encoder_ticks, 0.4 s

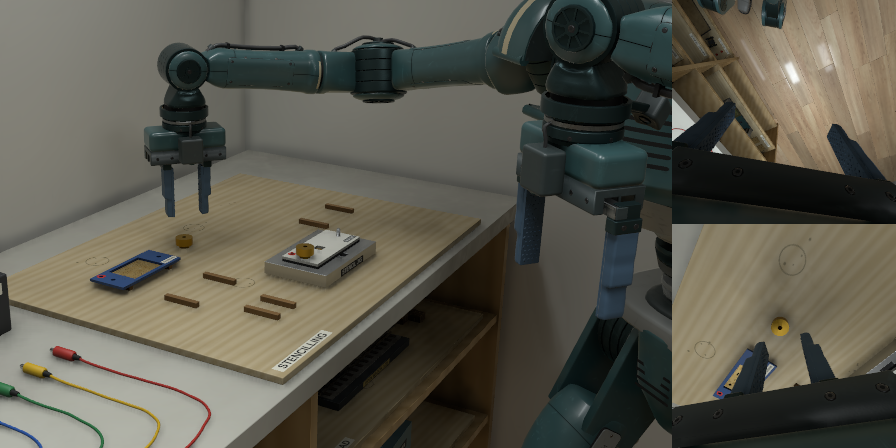R joints 57 64 -49 71 73 -95 -89, 483 -511 77, 0 0 -100, -100 0 0, 40. L joints 117 63 -96 126 -69 97 -116, 342 238 245, 0 0 -100, 0 100 0, 110. Torso joints 411. Base. Camera 819 887 567, -36 -87 -34, -93 37 2
2693,2771,1493,2856,2882,963,1040,40,3384,2762,954,3477,1261,3157,724,110,411,0,0,2048

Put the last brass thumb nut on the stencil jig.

2697,2756,1483,2820,2869,979,930,40,3383,2762,954,3476,1261,3157,724,110,411,0,0,2048
